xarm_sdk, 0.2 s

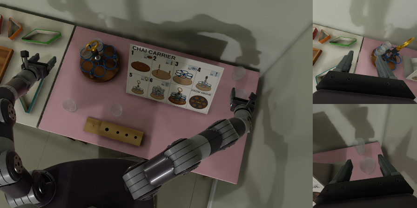R 420 -657 130, 76 -26 -59, -33 -94 -1, 76. L 611 211 246, 74 -21 -64, -27 -96 0, 66. Base. Camera 48 -238 1510, 25 -1 -97, -7 -100 0
right.set_servo_cartesian([420.4, -657.4, 129.7, -179.4, -53.5, -19.9])
right.set_gripper_position(687)
left.set_servo_cartesian([611.1, 211.0, 246.5, 179.8, -50.5, -15.2])
left.set_gripper_position(601)
base.move(0.0, 0.0, 0.0)

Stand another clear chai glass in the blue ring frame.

right.set_servo_cartesian([422.1, -660.3, 116.2, -179.1, -53.9, -20.1])
right.set_gripper_position(633)
left.set_servo_cartesian([611.1, 210.9, 246.6, 179.7, -50.5, -15.2])
